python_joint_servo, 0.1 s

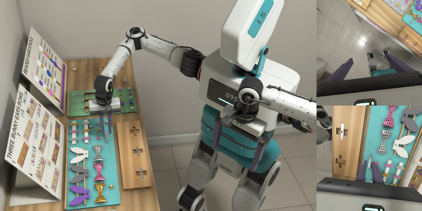R joints 104 95 -116 113 -95 80 -32, 327 -474 61, 0 1 -100, 77 -63 -1, 19. L joints 134 37 -97 108 129 -98 71, 347 136 359, 0 0 -100, 0 -100 0, 128. Torso joints 362. Base. Camera 1140 437 1235, -60 -47 -65, -64 77 4
right.servo_j([1.815, 1.664, -2.020, 1.974, -1.663, 1.388, -0.564])
right.gripper.move(0.019)
left.servo_j([2.339, 0.645, -1.700, 1.887, 2.257, -1.703, 1.247])
left.gripper.move(0.128)
torso.move(0.362)
base.move(0.000, 0.000, 0.000)

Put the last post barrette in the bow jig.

right.servo_j([1.847, 1.662, -2.066, 1.960, -1.674, 1.374, -0.572])
left.servo_j([2.337, 0.646, -1.702, 1.889, 2.255, -1.701, 1.248])
